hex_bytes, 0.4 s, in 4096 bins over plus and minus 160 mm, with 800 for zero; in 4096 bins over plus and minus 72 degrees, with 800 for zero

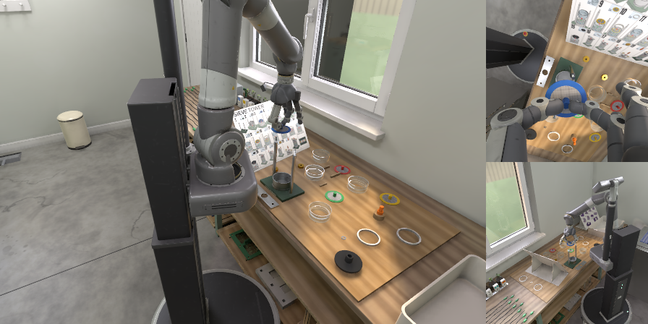R 152 484 1037, -1 100 0, 63 0 78, 7, tips 0 -18 158, 30 95 176, 0 13 160, -30 98 175. Base. Camera 780, 0 53 85, 100 0 0

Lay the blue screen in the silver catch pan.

6C87C2D377FB80D81EFFF8008008008008008008008008008007D8810800800800
